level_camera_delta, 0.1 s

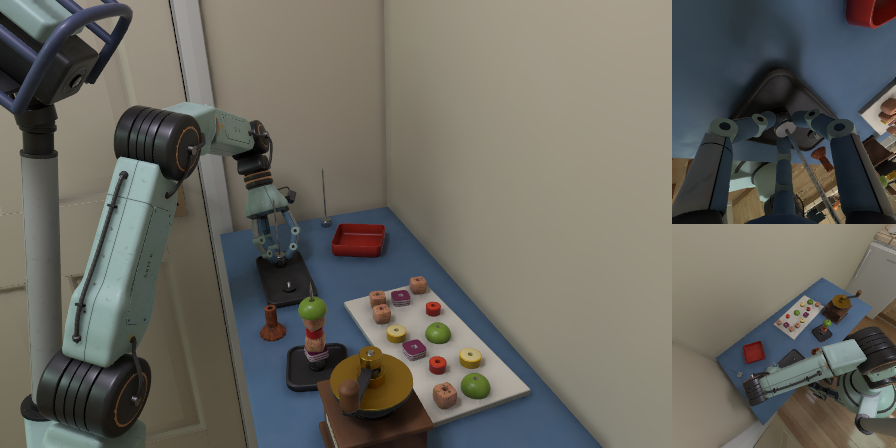R -153 572 1034, 22 89 -40, 42 -45 -79, 22, tips 0 -19 146, 16 9 146, -16 10 146. Base. Camera 605, -2 44 90, 100 5 0

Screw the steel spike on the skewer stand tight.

R501501500499547500485t500509496i486493493m513492493 B500500500
